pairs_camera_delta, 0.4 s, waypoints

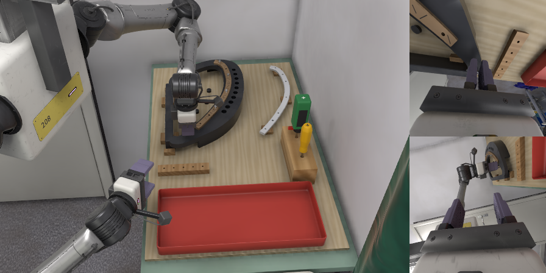R -145 95 1120, 37 -54 75, -3 81 59, 60. L -53 -21 1436, 2 72 69, 5 69 -72, 8. Base. Camera 1084, -2 -72 -69

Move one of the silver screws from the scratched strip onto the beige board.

R: position x=+0 y=+0 z=+0 rotation rx=+0.0 ry=+0.0 rz=-0.1 | L: position x=-53 y=+59 z=-49 rotation rx=-0.1 ry=+0.0 rz=+0.0 grip=-7 | base forward=+0 left=+0 turn_left=+0.0
